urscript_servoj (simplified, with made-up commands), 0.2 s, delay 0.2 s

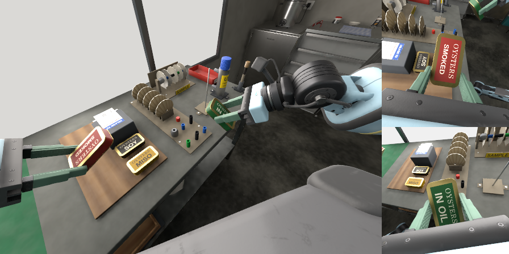R joints 93 76 -51 137 -96 51 11, 463 -203 958, 50 61 -62, 77 -64 0, 57. L joints 96 78 -55 137 -77 49 -13, 419 180 959, 31 -73 -62, -92 -38 -1, 57. Torso joints 324. Base. Camera 215 -25 1221, 63 -20 -75, -30 -95 0
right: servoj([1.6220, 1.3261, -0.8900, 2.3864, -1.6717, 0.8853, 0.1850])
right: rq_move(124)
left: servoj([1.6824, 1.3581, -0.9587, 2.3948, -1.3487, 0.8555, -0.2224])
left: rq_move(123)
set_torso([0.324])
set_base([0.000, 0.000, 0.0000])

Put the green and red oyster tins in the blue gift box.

right: servoj([1.6237, 1.3242, -0.8895, 2.3884, -1.6746, 0.8881, 0.1897])
right: rq_move(148)
left: servoj([1.6803, 1.3631, -0.9579, 2.3951, -1.3433, 0.8509, -0.2290])
left: rq_move(148)
set_base([-0.009, 0.019, 0.0151])
